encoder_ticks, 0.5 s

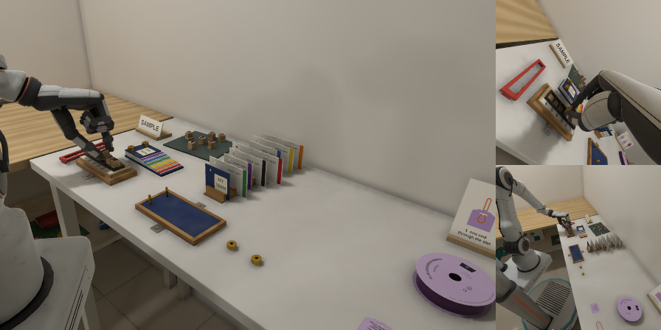R joints -17 17 126 -90 70 87, 541 -69 71, -13 -44 -89, 70 -67 23, 0, tips 32 48 177, 31 82 179, 8 57 91, -14 53 84, -30 53 77. Torso joints 523. Base. Camera -332 -272 444, 88 -17 -44, -17 -98 4
1860,2236,3476,1019,2842,3038,0,32,48,177,31,82,179,8,57,91,-14,53,84,-30,53,77,523,0,0,2048

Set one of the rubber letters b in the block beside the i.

1856,2243,3475,1020,2842,3043,1,32,53,176,30,75,178,8,57,91,-14,53,83,-29,53,77,523,0,0,2048
